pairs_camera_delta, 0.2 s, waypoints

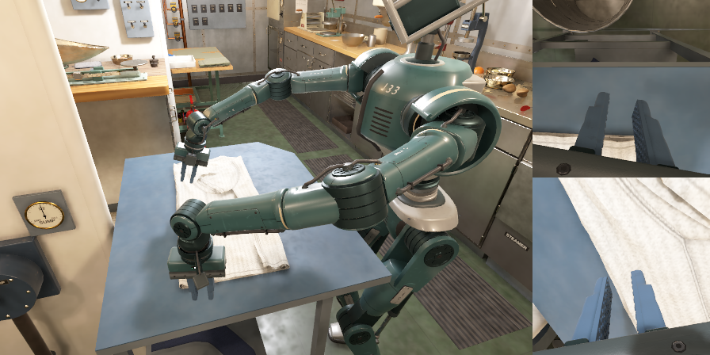R -273 3 1125, -29 83 48, 96 22 20, 21. L -140 255 717, 0 85 53, -100 3 -5, 24. Base. Camera 1490, 0 -85 -52

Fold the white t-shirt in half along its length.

R: position x=+12 y=+0 z=-7 rotation rx=+0.5 ry=-2.0 rz=-2.4 grip=+24 | L: position x=-1 y=-3 z=+2 rotation rx=+0.0 ry=+2.1 rz=+1.3 grip=+20 | base forward=+0 left=+0 turn_left=+0.0
